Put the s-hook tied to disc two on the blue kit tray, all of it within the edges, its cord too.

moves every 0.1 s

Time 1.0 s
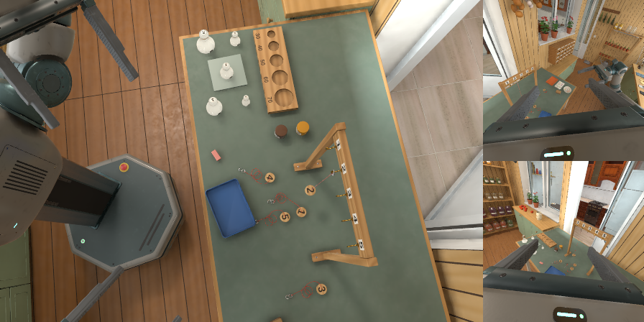C578 R458682229557536574579502438128e390730145 L446634303551545427432469433128e416638429

R498499500500500500460 L498499500
R503502503500501500460
R509505509500503500460
R521512519500505500460
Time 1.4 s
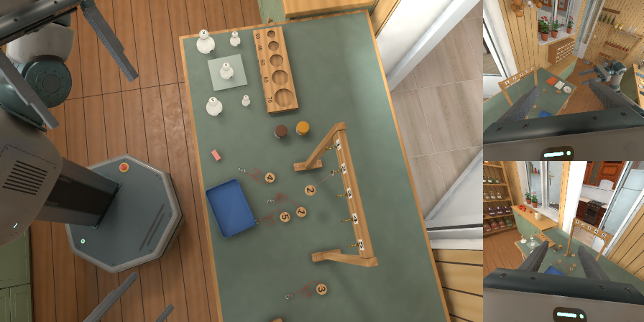C578 R460684230559536573577502437062e390730145 L446634303551545427432469433128e416638429

R533518530499508500460
R542523537499510501482
R546525540499512501500
R548526541499513501500
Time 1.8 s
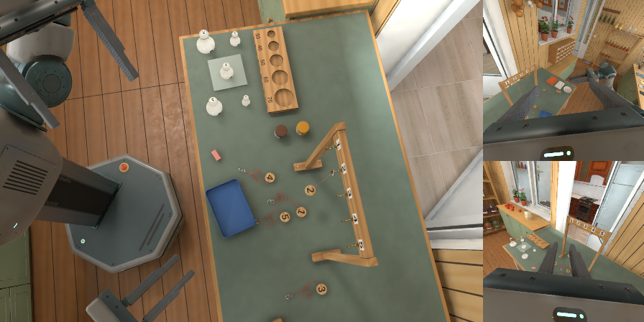C578 R474692243566538565570502428030e400733154 L446634303551545427432469433128e416638429

R548526540499513500500
R548526540499513500500
R547527540499512500500
R548527539499512500500
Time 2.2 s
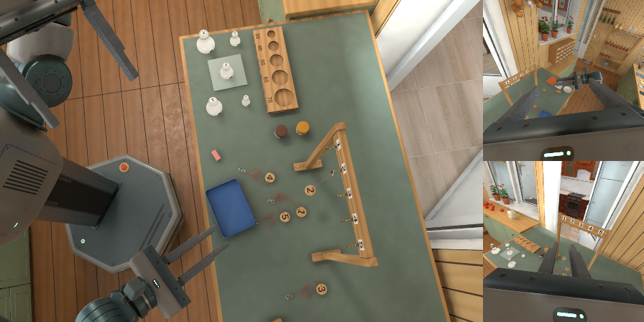C578 R491701256574539555559502419030e412738169 L446634303551545427432469433128e416638429

R549527539499513500500
R549527538499513500500
R549527538500513501500
R549527537500512501500
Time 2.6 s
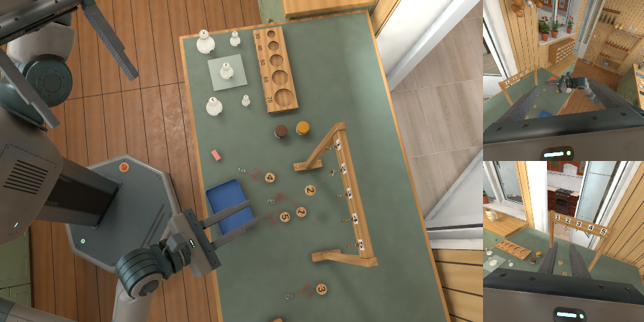C578 R508710270581540544547502412030e420742187 L446634303551545427432469433128e416638429

R550527537499512500500
R550527536499513500500
R551527535499513500500e519494548
R551527535499513500500e527467525
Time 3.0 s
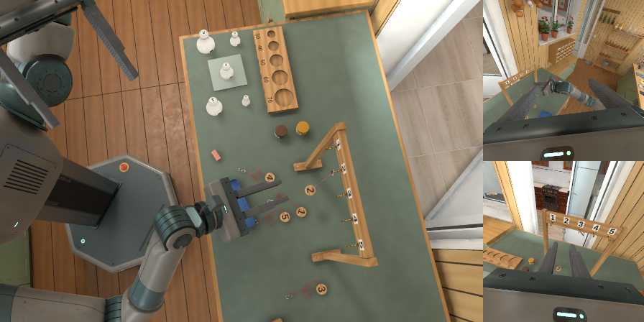C578 R526720282585541532534501406030e426743205 L446634303552545427432469433128e416638429

R552528533499512500500e535438507
R552527527499512500500e537425506
R551526520499511500500e532432518
R542521514500509500500e524447524
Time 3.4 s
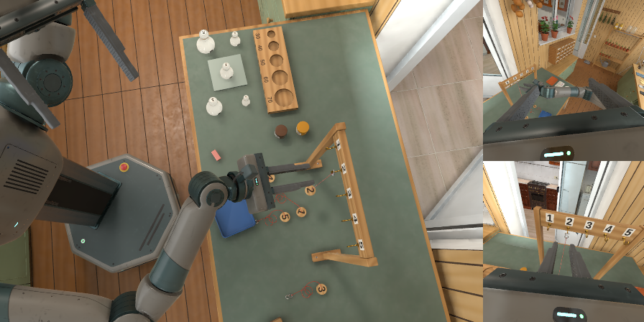C578 R544730293589542519521500402030e438722209 L446634303552545427432469433128e415638429

R531514508500507501500e516461522
R518507503e510474515
Re505486508
hold
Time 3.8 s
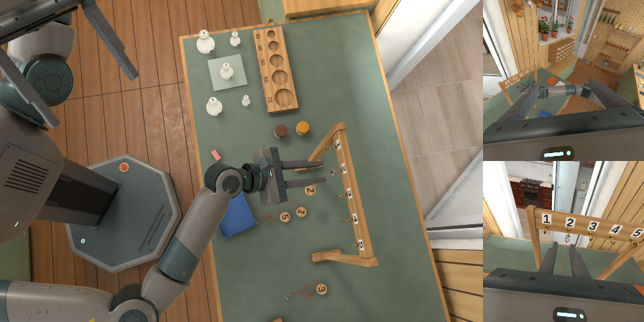C578 R550733294589543515516500401030e442712214 L446634303551545427432469433128e415638429

hold
hold
R499499500
R500499500
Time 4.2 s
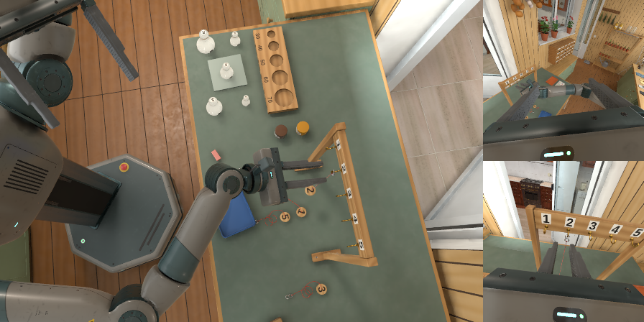C578 R551733294589543515517500401030e442712214 L446634303551545427432469433128e415638429

R506499498e503491504
R511499497500500499500e505483505
R515500496e505485508
R514501498e504489510
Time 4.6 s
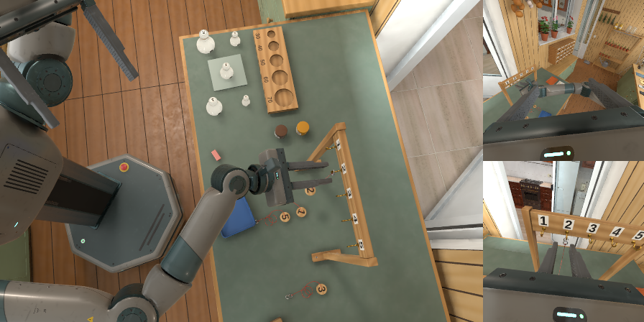C578 R555733294589542515516500401030e443708215 L446634303551545427432469433128e415638429

R510501499e502496509
R506501499
R502501500
hold
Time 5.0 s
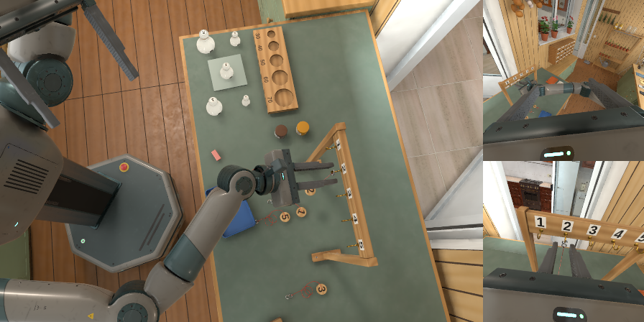C578 R558734294589542515517500401030e443707217 L446634303551545427432469433128e415638429

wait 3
R498498499
R497497499
hold
hold
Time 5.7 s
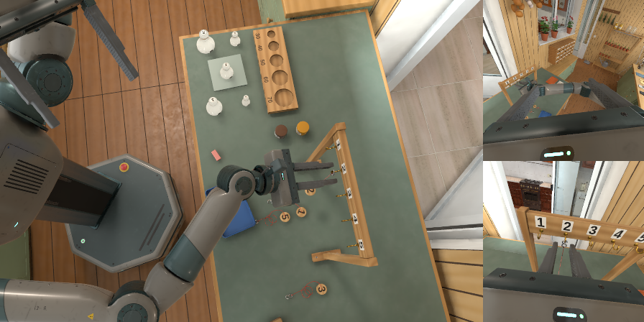C578 R557734294589542515517500401030e443707217 L446634303551545427432469433128e415638429

hold
hold
R498499500500501500470
hold
hold
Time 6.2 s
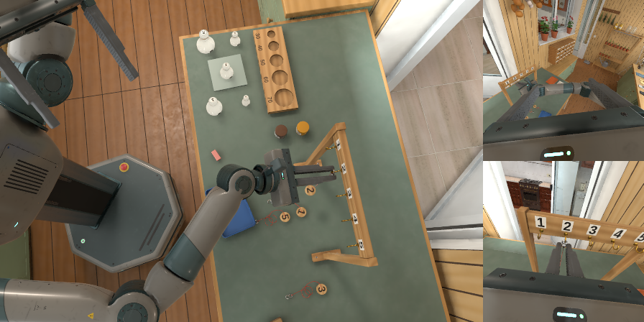C578 R557734294590542514516500401012e443707217 L446634303551545427432469433128e415638429

hold
R498498499
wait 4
R498497500
R498495500
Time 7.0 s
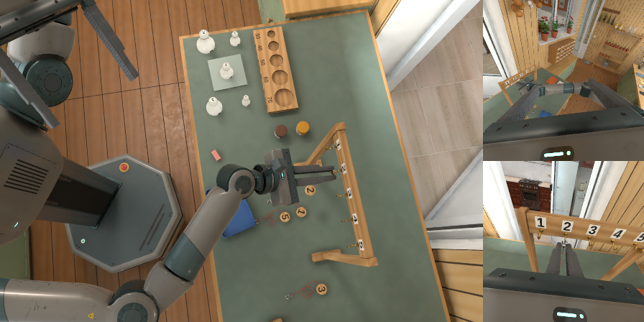C578 R557734294590542514516500401012e443707217 L446634303551545427432469433128e415638429

R498494501
R498495503
R497496504
R497497505
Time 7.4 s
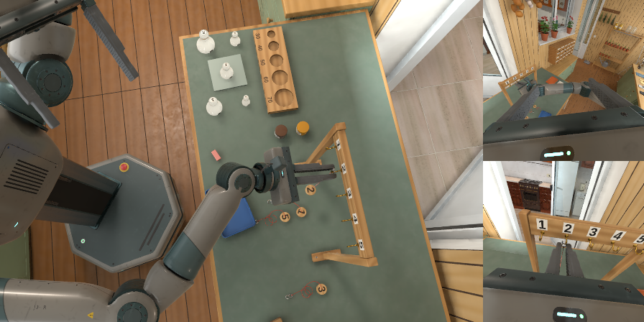C578 R557732295590542514516500401012e444706218 L446634303551545427432469433128e415638429

R494496506
R490495506
R484492504
R480491500
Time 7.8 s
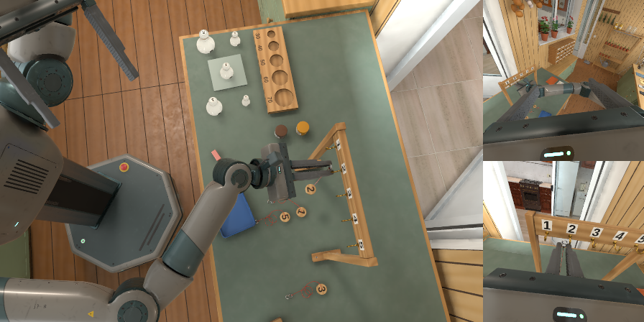C578 R555731297590542514516500401012e444706218 L446634303551545427432469433128e415638429

R483492498
hold
hold
hold
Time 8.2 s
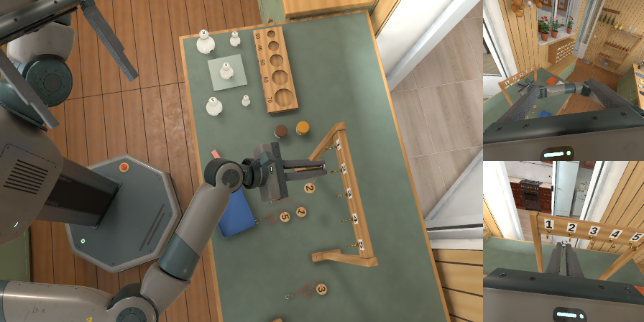C578 R551730296590542514516500401012e443706215 L446634303551545427432469433128e415638429

hold
R498498500
hold
hold
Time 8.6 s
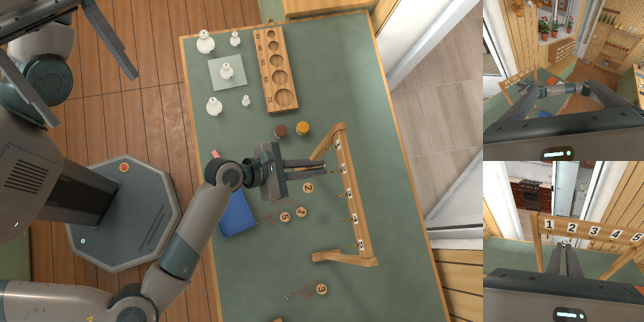C578 R551729296590542514516500401012e443706216 L446634303551545427432469433128e415638429

hold
hold
hold
hold
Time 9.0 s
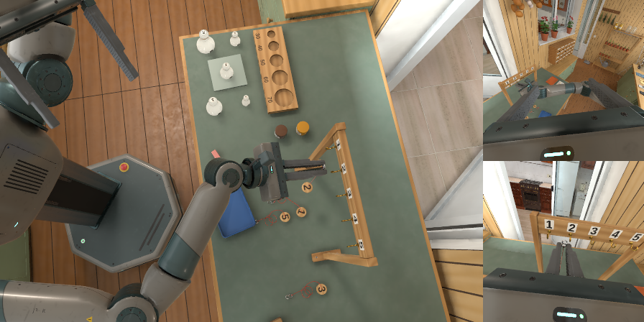C578 R551729296590542514516500401012e443706215 L446634303551545427432469433128e415638429

hold
hold
hold
hold
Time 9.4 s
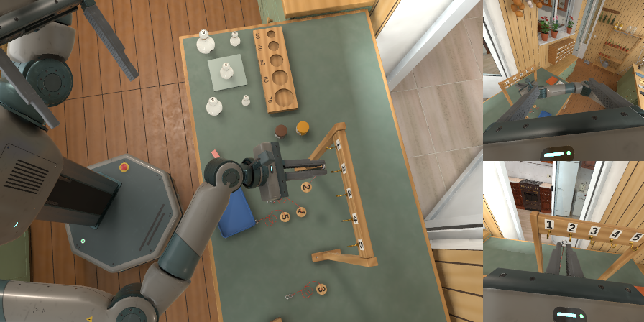C578 R551729296590542514516500401012e443706215 L446634303551545427432469433128e415638429

hold
hold
hold
hold
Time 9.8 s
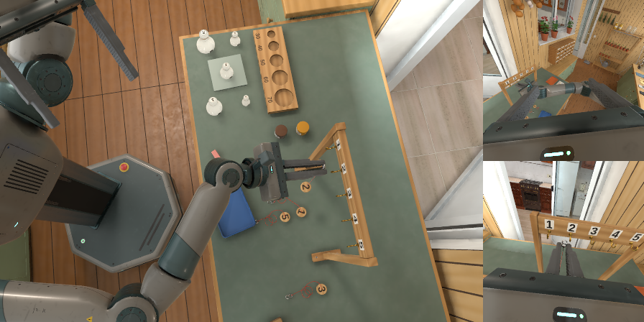C578 R551729296590542514516500401012e443706215 L446634303551545427432469433128e415638429

hold
hold
hold
R495490498500499501500
R491480496499499502500
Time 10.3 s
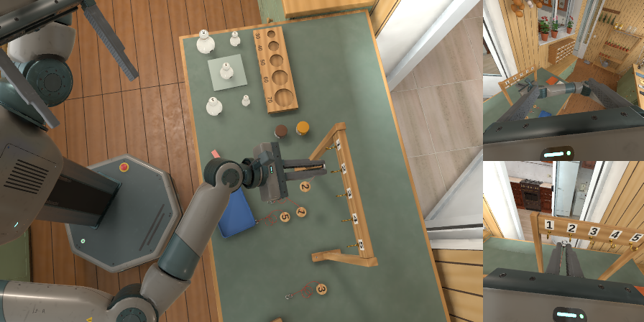C578 R550728296589543515516500401012e443706215 L446634303551545427432469433128e415638429

R484472493499498504500
R477471489498498507500
R468475485498497509500e499471475
R461480481497496511500e497474471
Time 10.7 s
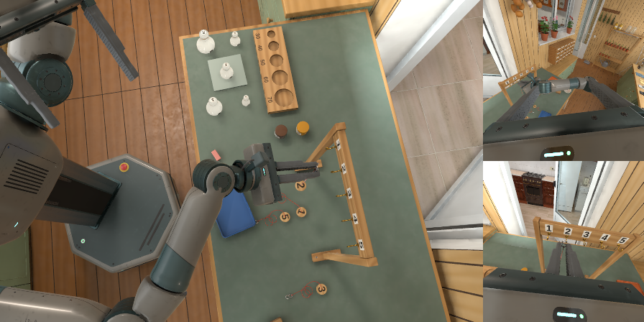C578 R543719292585549516519499402012e444698209 L446634303551545427432469433128e415638429

R453490476497496512500e494481466
R448502474497496513500e491489463
R445515472497496513500e489497462
R443526472497496513500e487504462
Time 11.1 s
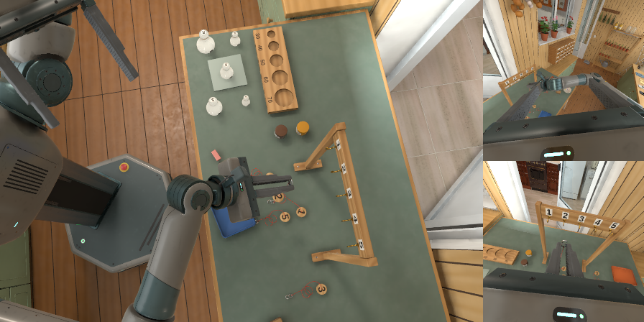C578 R526720284577561518524499403012e441693196 L446634303551545427432469433128e416638429

R443533472497496513500
R443536472497496513500
R446536473496496513500
R451536476496496513500
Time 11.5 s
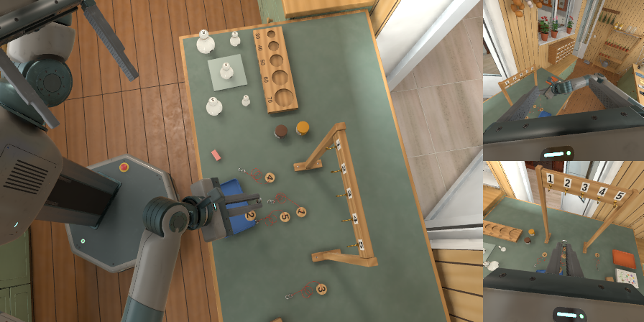C578 R508732275567572519528499404012e436697184 L446634303551545427432469433128e416638429

R458536480497496513500
R466535483497497512500
R475529488498497510500
R483521492498498507500
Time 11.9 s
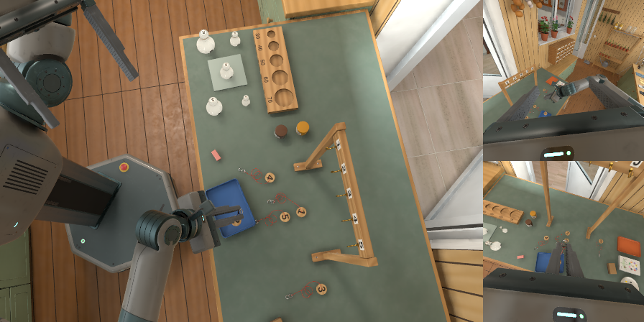C578 R497743269556580519532500405012e432701177 L446634303551545427432469433128e416638429

R490512496
hold
R497501499
hold
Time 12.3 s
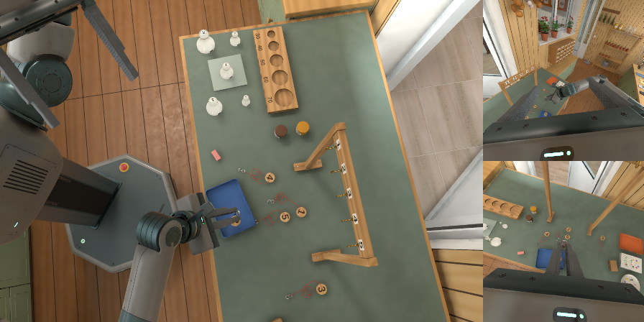C578 R496746269554582519533500405012e431702177 L446634303551545427432469433128e416638429

hold
hold
R499508501
R500518503e500509503
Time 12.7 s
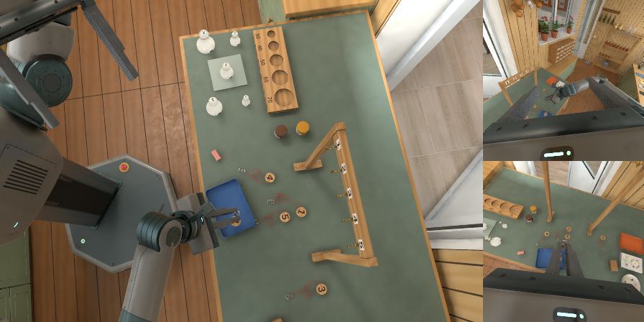C578 R496747269554582519533500405012e431703177 L446634303551545427432469433128e416638429

R501532511
R502542520
R502549531
R501550538
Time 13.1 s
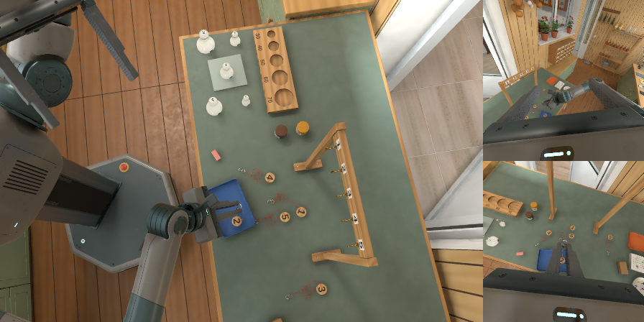C578 R497762276554582519533500405012e432710182 L446634303551545427432469433128e416638429

R497551541500500500500
R492551539
R485551533e499535530
R478551526e494534522
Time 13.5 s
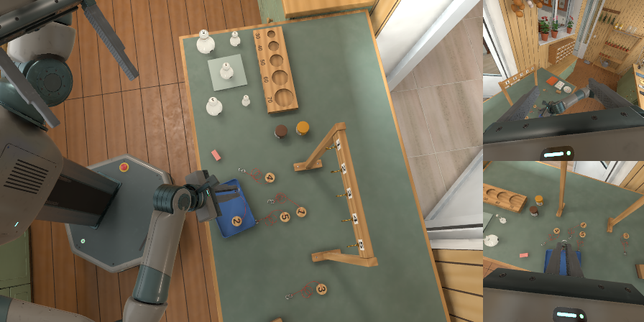C578 R494779289554582518532500405012e434723194 L446634303551545427432469433128e416638429

R474551515e489534512
R473551505e485535504
R478552493e482532495
R486552484
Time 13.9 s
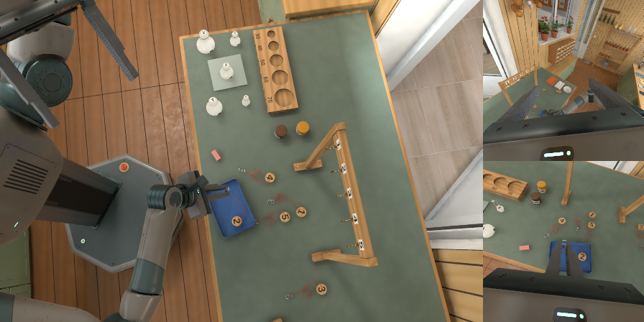C578 R487797291554582518533500405012e429734197 L446634303551545427432469433128e415638429

R497552477
R507552475
R514551479e486519496
R518549484e490517504
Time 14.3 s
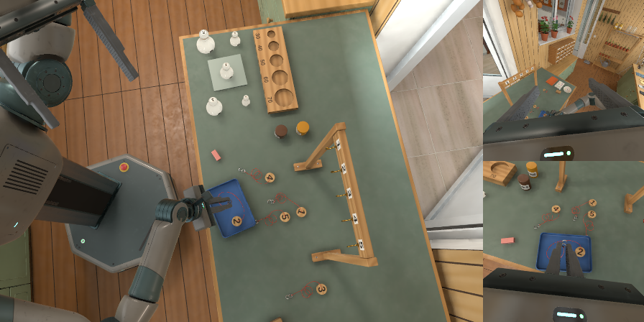C578 R489815283554582519533500405012e423742193 L446634303551545427432469433128e416638429

R515543492e493515509
R512534497e495513512
R506524500e497510510
R503515499
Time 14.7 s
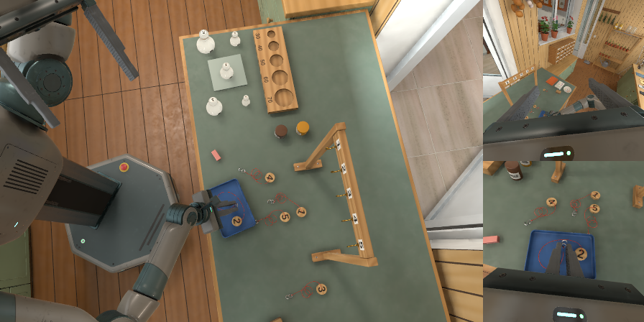C578 R494827282554582519533500405012e421747196 L446634303551545427432469433128e416638429

R501508499
hold
hold
hold
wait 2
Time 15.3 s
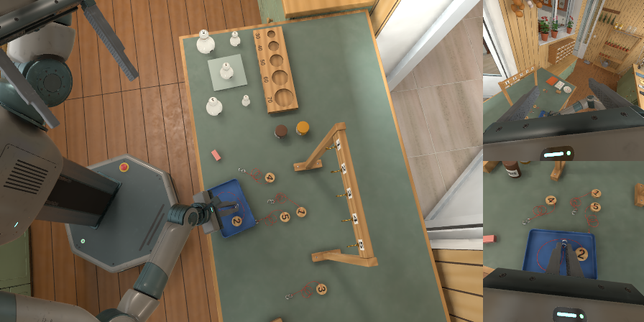C578 R494828282554582519533500405012e420748197 L446634303551545427432469433128e416638429

R498499499500500500518
hold
hold
R499499500
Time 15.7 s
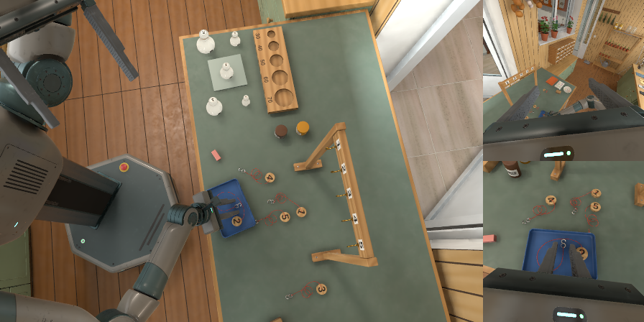C578 R494828282554582519533500405030e420748197 L446634303551545427432469433128e416638429

R499497500
R497489499
R495478498
R492463497
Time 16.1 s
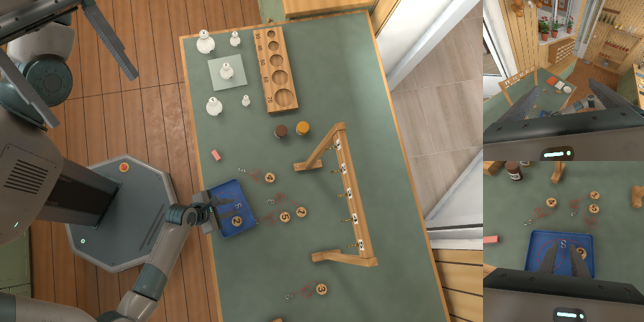C578 R493824282554582519533500405030e421747196 L446634303551545427432469433128e416638429

R490451496e509477483
R489444496e511473483
R489445497e511472485
R490455497e508478488
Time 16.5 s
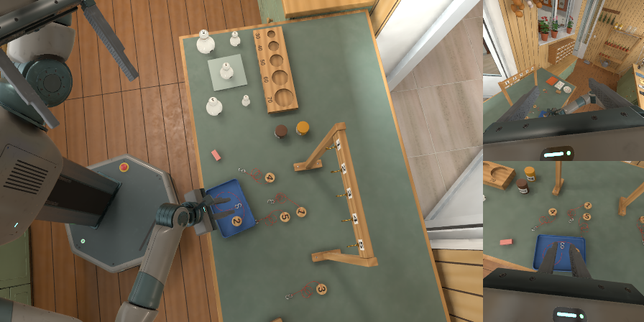C578 R490807280554582519533500405030e424739190 L446634303551545427432469433128e416638429

R492467498e506483492
R495481499
hold
hold
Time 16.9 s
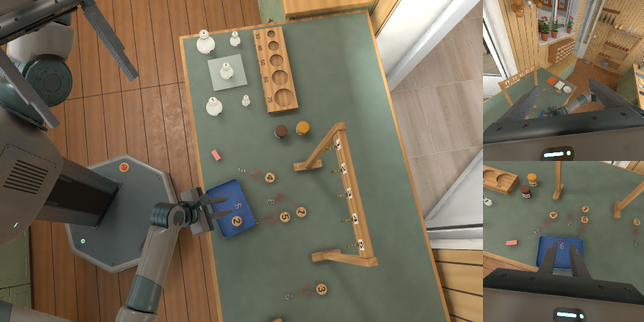C578 R489800280554582519533500405030e425735188 L446634303551545427432469433128e416638429

hold
hold
hold
hold
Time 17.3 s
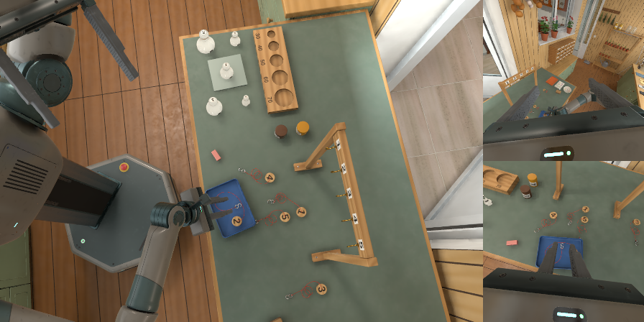C578 R489800280554582519533500405030e425735188 L446634303551545427432469433128e416638429

hold
hold
hold
hold
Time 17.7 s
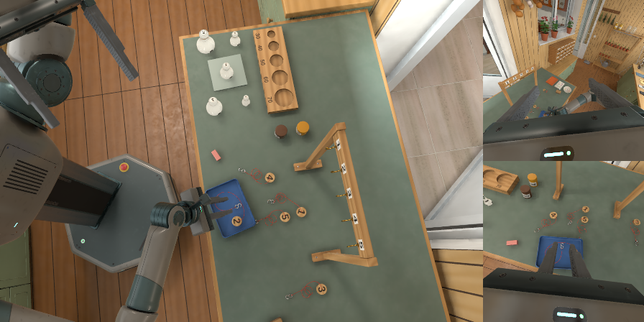C578 R489800280554582519533500405030e425735188 L446634303551545427432469433128e416638429

done
